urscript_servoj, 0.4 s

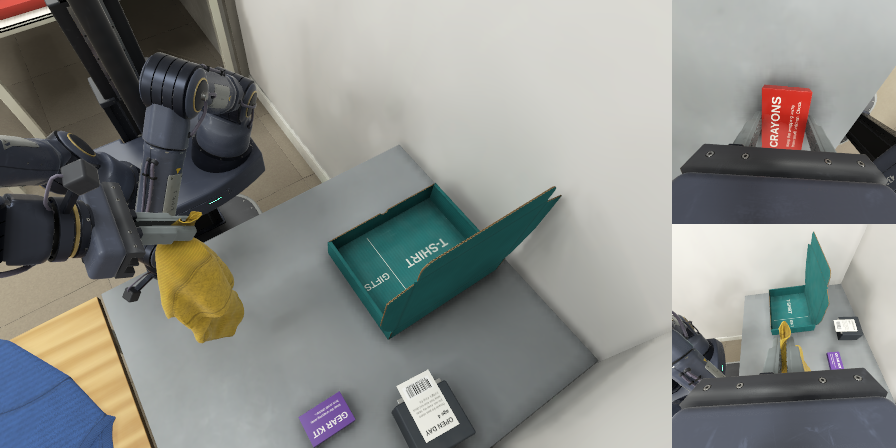R joints -7 36 26 37 11 94 -60, 540 -28 497, 3 77 -64, 100 -4 0, 7. L joints -47 58 -4 96 -16 41 -17, 367 -109 22, 0 0 -100, -96 -27 0, 59. Torso joints 444. Base. Camera 887 -8 985, -43 27 -86, 53 85 0
servoj([-0.1181, 0.6330, 0.4527, 0.6530, 0.1898, 1.6346, -1.0473]) # right
rq_move(240) # right
servoj([-0.8183, 1.0206, -0.0763, 1.6794, -0.2848, 0.7089, -0.2886]) # left
rq_move(118) # left
set_torso([0.444])
set_base([0.000, 0.000, 0.0000])

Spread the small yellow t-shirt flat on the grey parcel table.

servoj([-0.1190, 0.6340, 0.4527, 0.6511, 0.1895, 1.6360, -1.0473]) # right
servoj([-0.8021, 0.8789, -0.0904, 1.7720, -0.2790, 0.7474, -0.2833]) # left
rq_move(129) # left
set_base([0.000, 0.000, -0.0001])
